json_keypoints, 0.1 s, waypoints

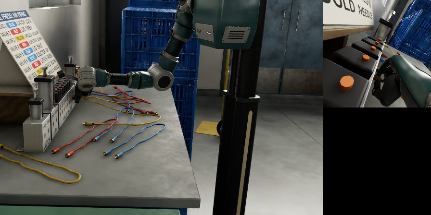R 497 -385 40, 15 -38 -91, -29 -90 33, 0, tips 16 36 105, 18 58 108, 6 45 63, -10 43 56, -22 42 51. Base. Camera 757 1226 492, -37 -89 -28, -93 37 5
{"arm": {"points": [479.1, -339.1, 149.3, 500.2, -376.1, 36.7, 494.3, -394.3, 43.4], "thumb": [16.3, 36.2, 105.0], "index": [18.4, 57.6, 107.8], "middle": [6.4, 45.5, 62.8], "ring": [-10.3, 43.1, 56.2], "little": [-22.3, 41.8, 51.0]}, "base": [0.0, 0.0, 0.000]}

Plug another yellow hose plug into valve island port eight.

{"arm": {"points": [483.6, -339.0, 151.3, 505.3, -376.1, 38.8, 499.6, -394.1, 45.4], "thumb": [22.0, 60.5, 87.8], "index": [24.7, 32.8, 87.5], "middle": [6.4, 44.6, 62.7], "ring": [-10.4, 43.2, 56.3], "little": [-21.2, 40.9, 51.8]}, "base": [0.1, 0.1, 0.000]}
